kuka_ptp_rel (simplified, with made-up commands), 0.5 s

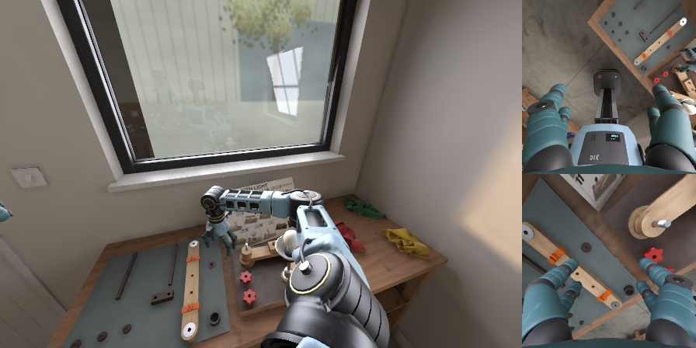R joints 48 72 -54 88 -102 85 10, 463 -452 967, -1 1 -100, -100 -5 1, 81, tips 19 -48 131, 19 49 131, -19 49 131, -19 -49 131. L joints 139 -9 -109 36 -40 115 -42, 448 -22 1402, 0 0 -100, 0 -100 0, 112, tips 19 66 131, 19 -66 131, -19 -66 131, -19 66 131. Torso joints 793. Base. Camera 96 -85 1525, 41 -80 -44, -89 -46 0

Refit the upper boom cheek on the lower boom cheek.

R: PTP_REL {A1 5.67, A2 -21.79, A3 -6.11, A4 -20.86, A5 -8.14, A6 -3.44, A7 -32.03}
R: GRIP(81.4)
L: PTP_REL {A1 0.06, A2 -0.23, A3 0.04, A4 -0.17, A5 0.04, A6 0.07, A7 0.10}
